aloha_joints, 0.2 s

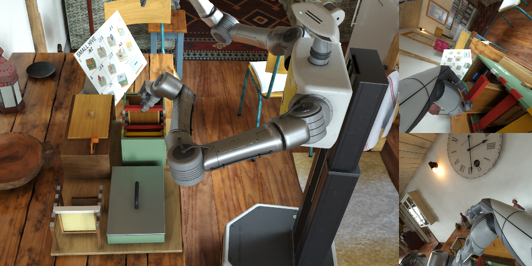R joints 51 49 7 87 -77 77 -142, 605 -223 571, -15 92 -37, 96 23 18, 104, tips 9 -10 133, 25 112 135, 7 113 135, -11 113 131. L joints 70 40 -71 115 44 -55 10, 644 -44 227, 46 4 -88, -19 98 -5, 5, tips 16 -35 135, 18 -65 135, 7 -49 68, -11 -46 60. Torso joints 716. Base. Camera 381 1365 1379, 2 -75 -67, -99 -9 6
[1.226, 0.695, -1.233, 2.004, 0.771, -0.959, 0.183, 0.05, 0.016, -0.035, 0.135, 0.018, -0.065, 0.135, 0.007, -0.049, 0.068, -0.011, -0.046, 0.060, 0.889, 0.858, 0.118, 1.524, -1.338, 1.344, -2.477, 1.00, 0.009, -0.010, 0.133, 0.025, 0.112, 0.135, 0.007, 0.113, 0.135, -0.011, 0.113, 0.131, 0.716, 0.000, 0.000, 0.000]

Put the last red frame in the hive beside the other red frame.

[1.160, 0.672, -1.258, 1.978, 0.691, -0.929, 0.180, 0.00, 0.022, -0.071, 0.119, 0.023, -0.033, 0.120, 0.007, -0.048, 0.068, -0.011, -0.046, 0.060, 0.888, 0.859, 0.119, 1.526, -1.338, 1.343, -2.476, 1.00, 0.009, -0.010, 0.133, 0.025, 0.112, 0.135, 0.007, 0.113, 0.135, -0.011, 0.113, 0.131, 0.716, 0.000, 0.000, 0.000]
